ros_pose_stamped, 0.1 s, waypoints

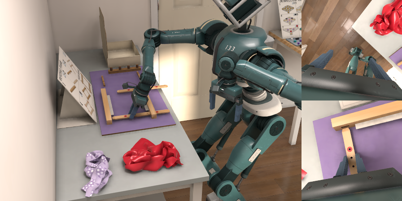R 538 -122 27, 42 -6 -91, -14 -99 0, 23. L 298 337 247, -1 0 -100, 34 -94 0, 110. Base. Camera 951 1355 971, -29 -82 -49, -94 34 -2
right_pose: {position: {x: 0.5385, y: -0.1217, z: 0.0267}, orientation: {x: 0.974, y: -0.069, z: 0.214, w: 0.016}}
right_gripper: {position: 0.0228}
left_pose: {position: {x: 0.2980, y: 0.3367, z: 0.2468}, orientation: {x: -0.985, y: -0.175, z: 0.003, w: 0.001}}
left_gripper: {position: 0.1100}
base: {forward: 0.0000, left: 0.0000, turn_left: 0.000}

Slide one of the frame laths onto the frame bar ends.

right_pose: {position: {x: 0.5520, y: -0.1249, z: 0.0277}, orientation: {x: 0.974, y: -0.070, z: 0.215, w: 0.016}}
right_gripper: {position: 0.0129}
left_pose: {position: {x: 0.2980, y: 0.3369, z: 0.2466}, orientation: {x: -0.985, y: -0.175, z: 0.003, w: 0.001}}
base: {forward: 0.0003, left: 0.0002, turn_left: 0.000}
